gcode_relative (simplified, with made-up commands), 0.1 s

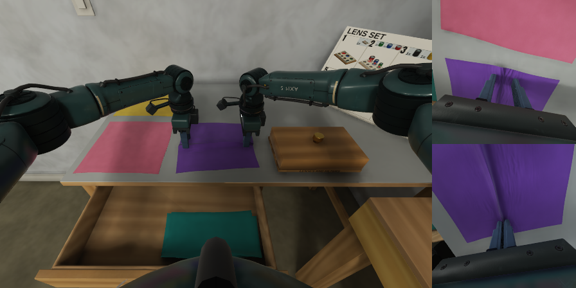R 575 -100 863, -1 -1 -100, 100 0 -1, 2. L 578 98 870, 0 1 -100, 100 0 0, 34. Base. Head 0 43. Camera 111 0 1288, 73 0 -68, 0 -100 0

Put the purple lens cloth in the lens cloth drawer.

T1 G91 G1 X0.0 Y0.0 Z0.0 A0.0 B0.0 C0.0 S4.4
T2 G91 G1 X0.0 Y0.0 Z0.0 A0.0 B0.0 C0.0 S55.4
